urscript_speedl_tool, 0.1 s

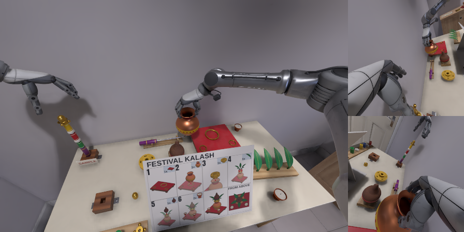R 72 449 526, -1 100 1, -100 -1 6, 54, tips 13 17 132, 26 88 134, 7 87 134, -11 87 131. L -432 289 407, 11 99 0, -63 7 -77, 104, tips 9 10 133, 25 -112 135, 6 -113 135, -11 -113 131. Base. Head -4 41. Camera 1400, 0 65 76, 100 0 0

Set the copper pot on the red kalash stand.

speedl(in_tool([-0.061, -0.259, 0.025, 0.00, 0.00, 0.00]), a=5) # right
rq_move(159) # right
set_thumb([0.000, -0.010, 0.000]) # right
set_index([0.000, 0.000, 0.000]) # right
set_middle([0.000, 0.000, 0.000]) # right
set_ring([0.000, 0.000, 0.000]) # right
speedl(in_tool([0.000, 0.000, 0.000, 0.00, 0.00, 0.00]), a=5) # left
rq_move(0) # left
set_thumb([0.000, 0.000, 0.000]) # left
set_index([0.000, 0.000, 0.000]) # left
set_middle([0.000, 0.000, 0.000]) # left
set_ring([0.000, 0.000, 0.000]) # left
set_base([0.000, 0.000, 0.00])
set_head([0.00, 0.00])
